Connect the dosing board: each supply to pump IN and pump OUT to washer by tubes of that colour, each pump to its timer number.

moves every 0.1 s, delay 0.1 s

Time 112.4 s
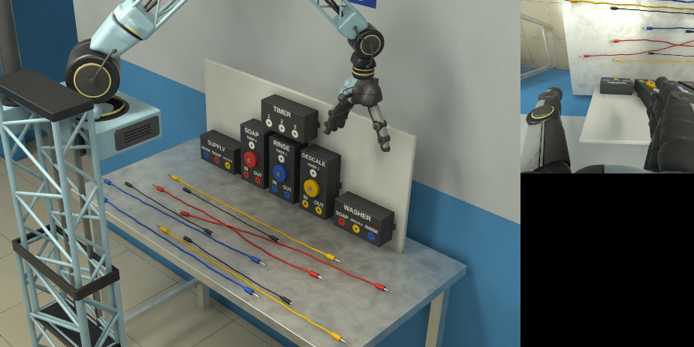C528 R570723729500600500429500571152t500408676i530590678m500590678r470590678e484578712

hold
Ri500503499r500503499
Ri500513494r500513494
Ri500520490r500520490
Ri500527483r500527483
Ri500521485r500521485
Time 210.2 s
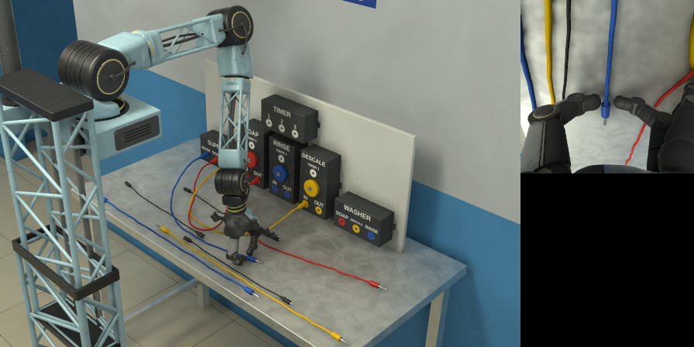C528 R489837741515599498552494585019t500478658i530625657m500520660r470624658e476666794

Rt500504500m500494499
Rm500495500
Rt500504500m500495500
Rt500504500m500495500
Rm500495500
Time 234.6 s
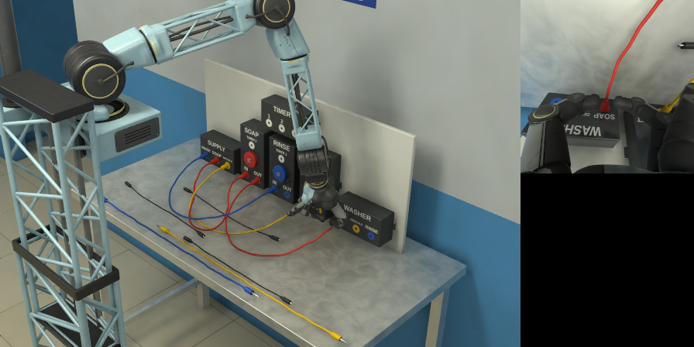C528 R554812754522594526423501563019t500478658i530625657m500520660r470625657e506637748

R499497500500511500500
R499495501500518500500
R499495497500523500500
R499496481500524501500
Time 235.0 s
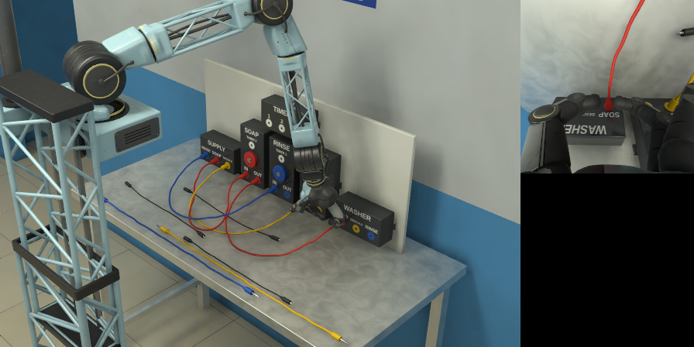C528 R554810753527594520440500580019t500478658i530625657m500520660r470625657e504635753

R498499461500523503500
R499502444500520503500
R498503437500518504500
R497503436500518504500
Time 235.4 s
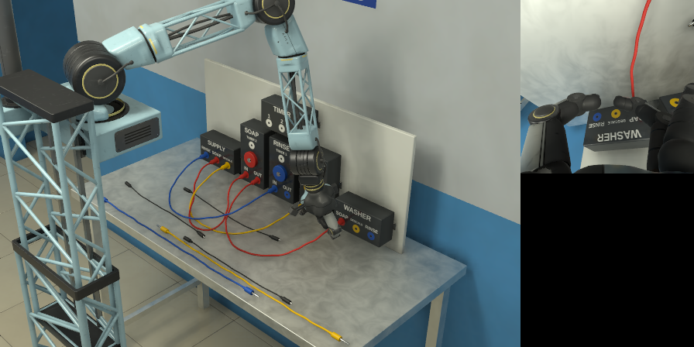C528 R553811732528595512467498594019t500478658i530625657m500520660r470625657e508634742

R497503436500519504500
R497503435500520504500
R498502434501521504500
R498501435502523504500
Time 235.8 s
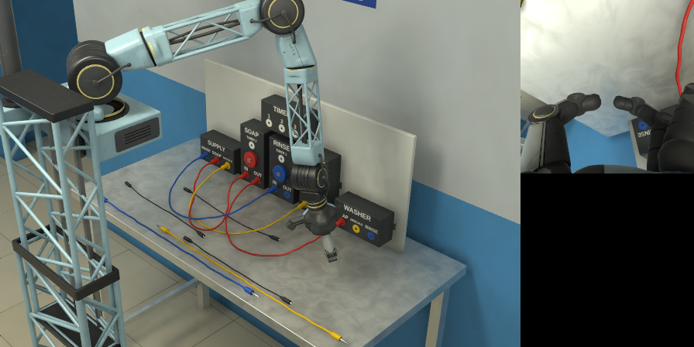C528 R553812708525597505492497600019t500478658i530625657m500520660r470625657e513633727

R498501435502524504500
R498501437502525503500
R498501440502526503500
R498500442502527503500
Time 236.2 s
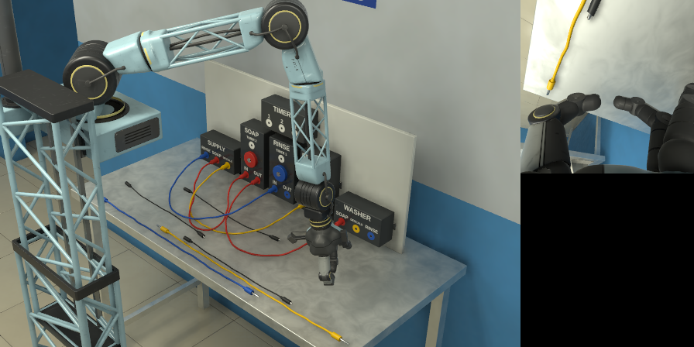C528 R552813678521598499533494594019t500478658i530625657m500520660r470625657e515632691

R498500441502527503500
R498501443502526503500
R498503446503525502500
R499510460502519501500
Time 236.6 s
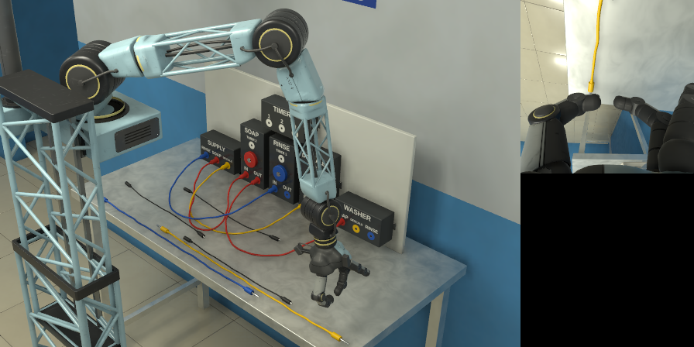C528 R551813654515599495567493574019t500478658i530625657m500520660r470625657e511634664

R499520479501509501500
R499520496
R500510501
hold
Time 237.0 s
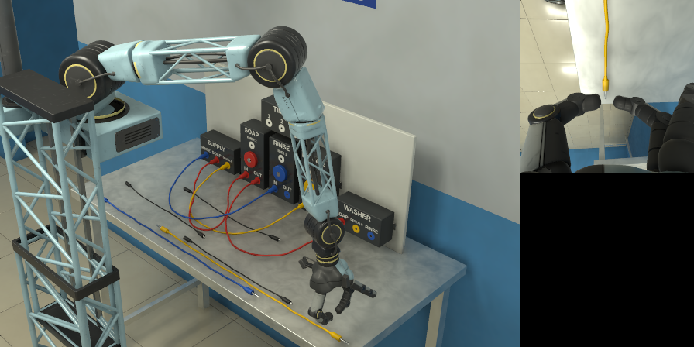C528 R551820648514599495573493568019t500478658i530625657m500520660r470625657e510640658

hold
hold
R500502500
R499509501
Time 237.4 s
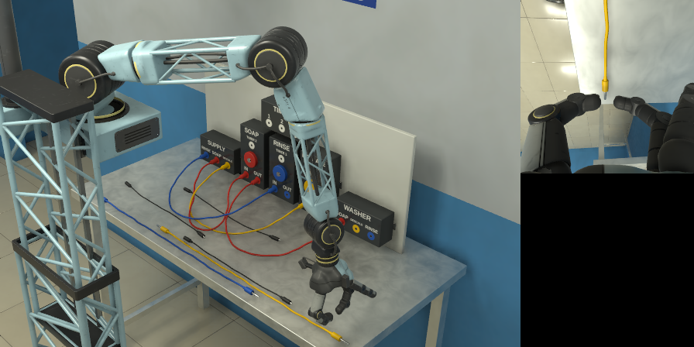C528 R551820648514599495572493569019t500478658i530625657m500520660r470625657e511640659

R498519502499499500500
R497526503
R497528504499498500500
R498523503
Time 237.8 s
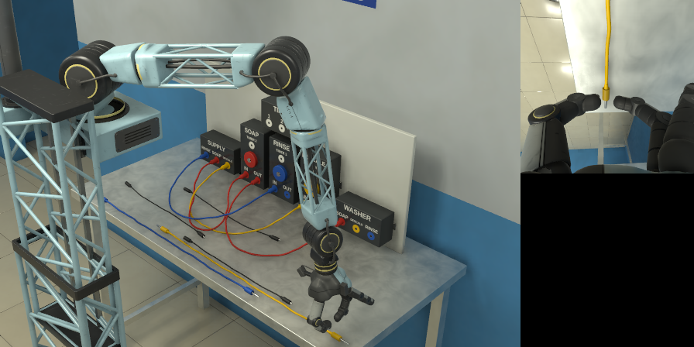C528 R550828649514599495572494569019t500478658i530625657m500520660r470625657e513647661

R498517501500499499500
R500514501
R500513501
R499509501
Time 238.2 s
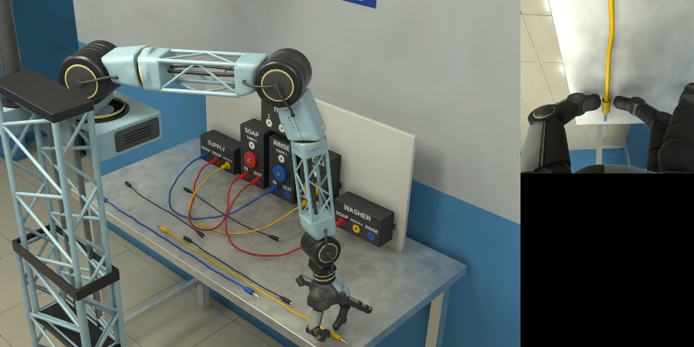C528 R550837650515599495571493571019t500478658i530625657m500520660r470625657e514656663

hold
hold
Rt500500501m500499500
Rt500503501m500495500
hold
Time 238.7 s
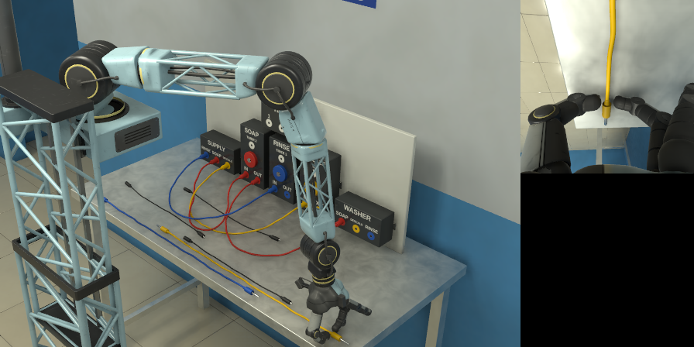C528 R550837649515599495571493571016t500479657i530625657m500519660r470625657e514657664

Rt500504500m500495500
Rt500503500m500495500
Rt500503500m500495500
Rt500503501m500495500
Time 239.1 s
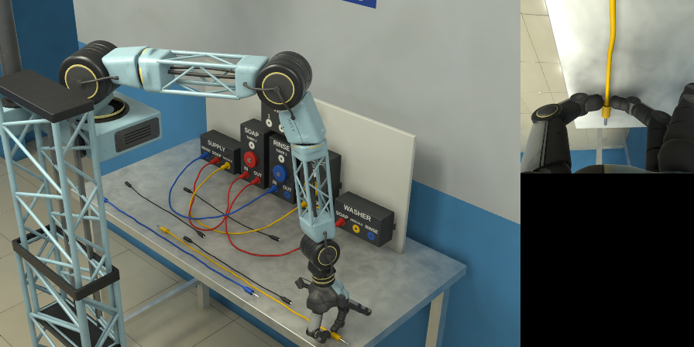C528 R550837650515599495571493571006t500483657i530625657m500513660r470625657e514657664

Rt500503501m500500501
Rt500502499i500498501m500494497r500498501
Rt500506496i500495504m500487492r500495504
R501499500t500511493i500493506m500480487r500493506
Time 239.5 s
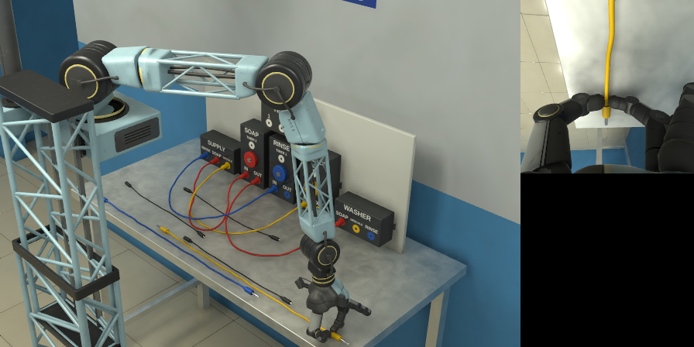C528 R550837650515599495571493571003t500484657i530622659m500510659r470622659e514657664

R501490500i500492506m500482489r500492506
R500481500t500510495i500492506m500485491r500492506
R500476500t500506497i500492506m500490495r500492506
R499479500t500505498i500492505m500492496r500492505
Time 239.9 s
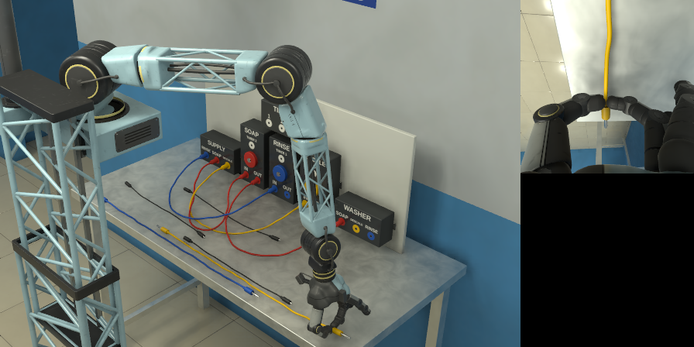C528 R550832650515599495571493571001t500485657i530614665m500509659r470614665e514653664

R500487500i500492505r500492505
Ri500492505r500492505
Ri500492505r500492505
Ri500492504r500492504
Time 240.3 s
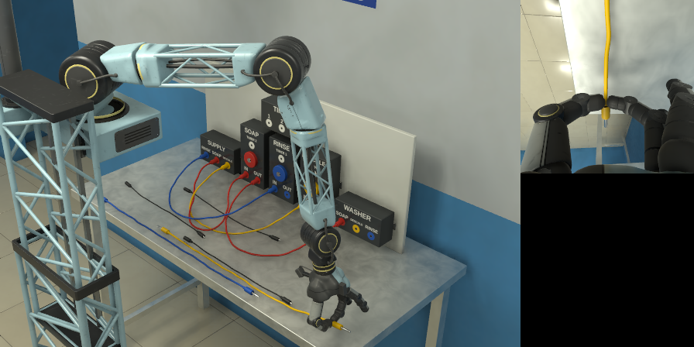C528 R550828650515599495571493571001t500484658i530603673m500509660r470603673e513647663

hold
hold
R500495500500495500500t500508496i500498501m500487493r500498501
R500490500500489500500t500510494m500484490
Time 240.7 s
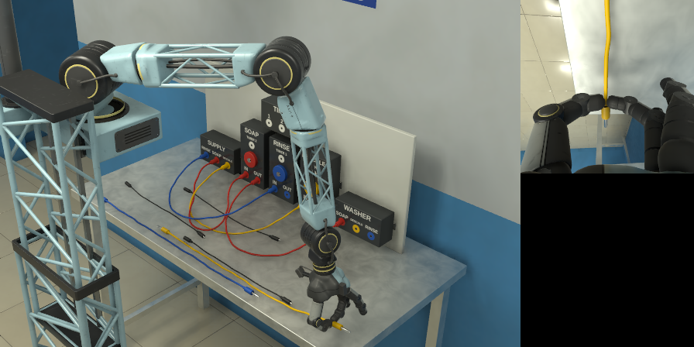C528 R550827650515599495569493572001t500485658i530597675m500509660r470597675e513647662

R500485499500483500500t500512494i500498501m500482489r500498501
R500481501500480500500t500514492m500479486
R507475513500479500500t500516491m500476484
R515471526500480501500t500517489m500473481
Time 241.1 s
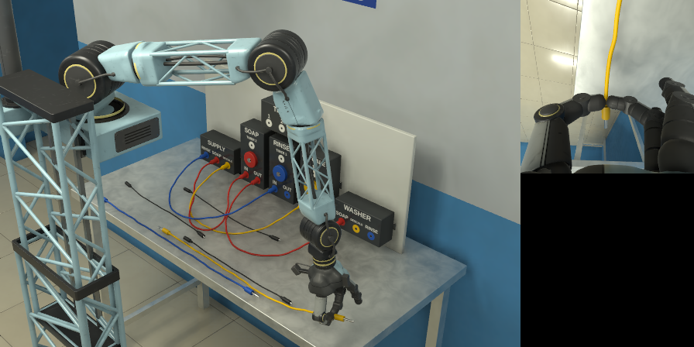C528 R551819651516599499547494588000t500486657i530596676m500509660r470596676e510639656

R522470539500483501500t500519487i500499500m500470477r500499500
R525470544500487501500t500521486m500468475
R526470548499488501500t500519487m500471477e498485506
R526470548499488501500t500520487i500501499m500469476r500501499e498487505
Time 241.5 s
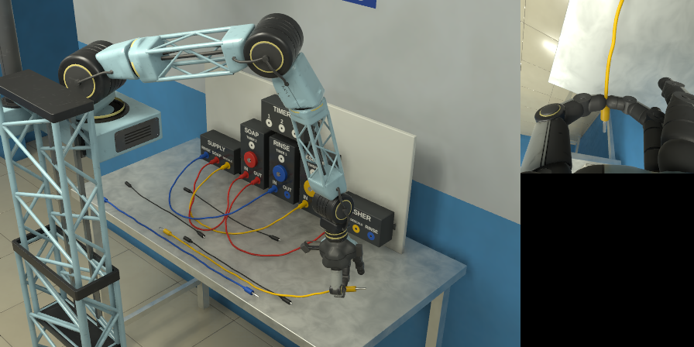C528 R561806669515599501526495596000t500486658i530594676m500508660r470594676e508631658

R525472548500488501500t500520486m500468475e499490506
R523475550500486502500t500521485m500468474r500501500e501494509
R520481555499483501500t500522485i500501500m500467473e504499513
R513489558499479501500i500500501e507504517
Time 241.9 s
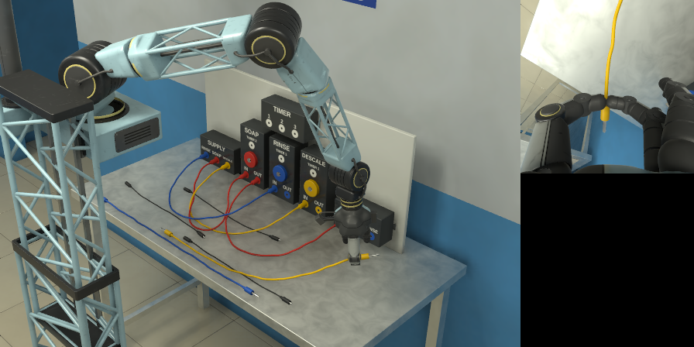C528 R569797688512599502509497600000t500487658i530595675m500508660r470596675e508628661

R504502559499476501500r500499501e510511521
R496513557499473501500t500522484m500466472
R486525553499472501500i500499500
R480532547499472500500
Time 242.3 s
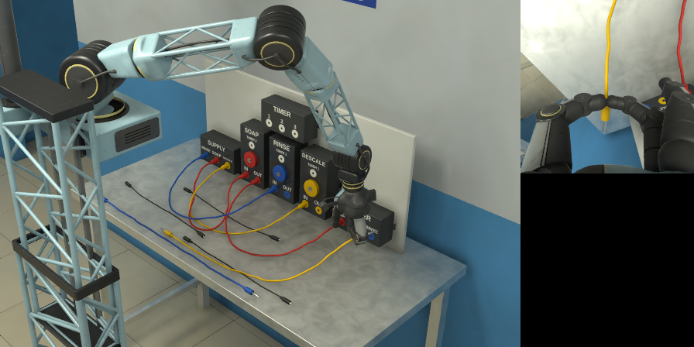C528 R569800715509599504467499595000t500487658i530595676m500508661r470595676e513635672

R477535543499473500500
R478534541499475500500e510527527
R484529536499479500500e508526523
R491523531499484500500e506524518
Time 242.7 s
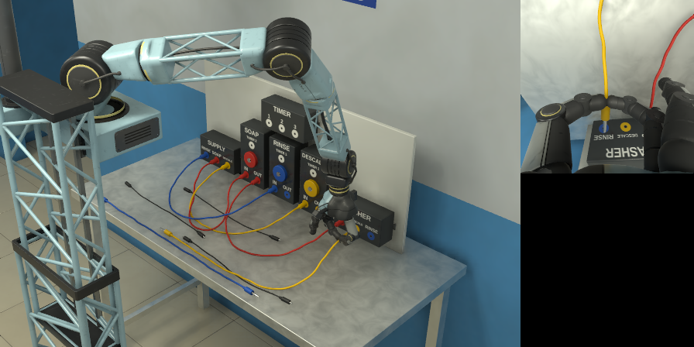C528 R560815732507600505436500577000t500487658i530595676m500508661r470595676e517646683

R503514524500491500500e504519512
R511509519e503517508
R510504510e501509502
hold
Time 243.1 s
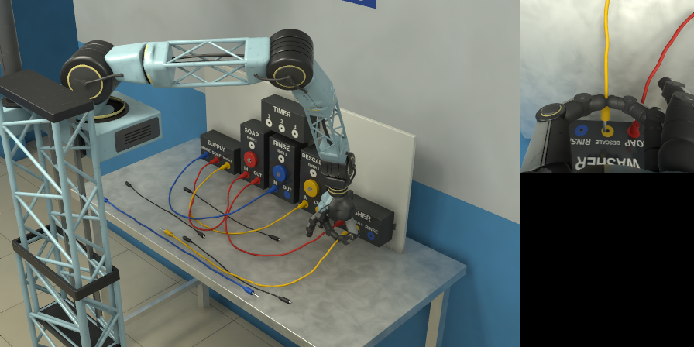C528 R562819740506600506430500571000t500487658i530595676m500508661r470595676e519653687

hold
hold
hold
R502503504
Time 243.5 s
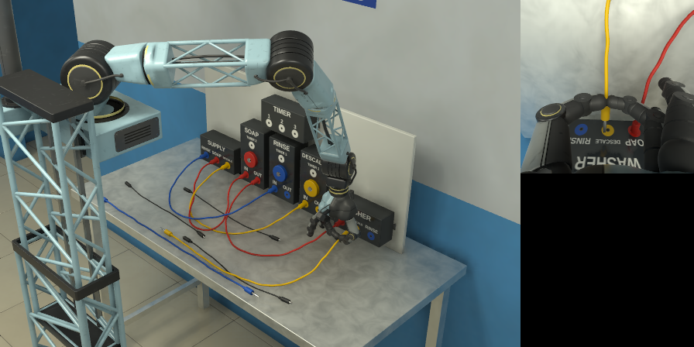C528 R563819740506600506430500571000t500487658i530595676m500508661r470595676e519653687

R503507508500499500500
R503509510
R503508509
R504506507
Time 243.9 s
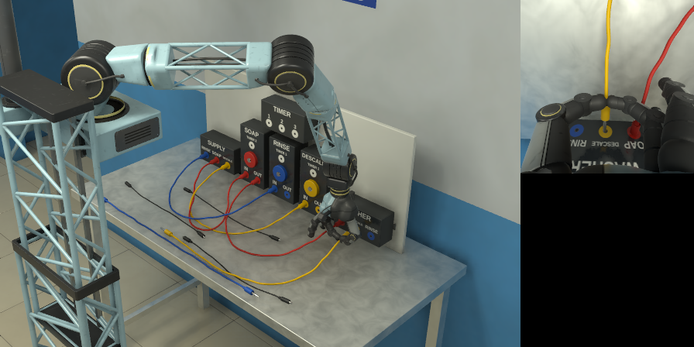C528 R564822744506600506429500571000t500487658i530595676m500508661r470595676e519657689

R505505506
R506505506
R506504506
R504503505
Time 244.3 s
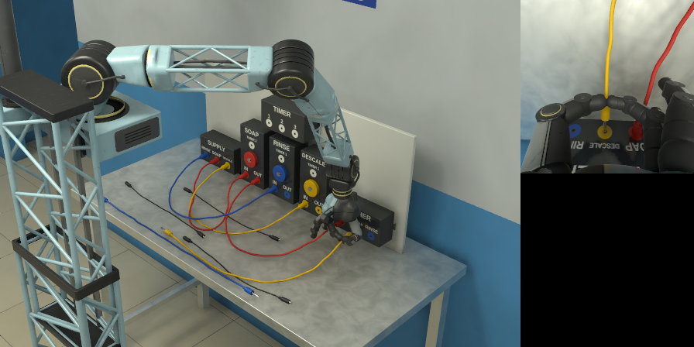C528 R566825746506600506429500571000t500487658i530595676m500508661r470595676e520661691

R503500503
R501495502500500499500
R500491501501499498500
R500488501502499497500
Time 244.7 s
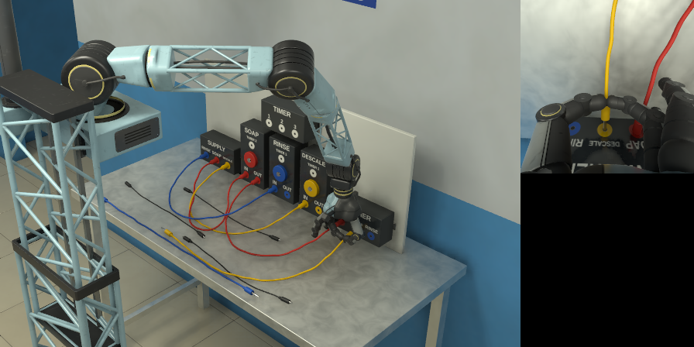C528 R567824747507600506429501571000t500487658i530595676m500508661r470595676e520661692

R500487500503499497500
R501491500
hold
R500498500t500524483m500465470
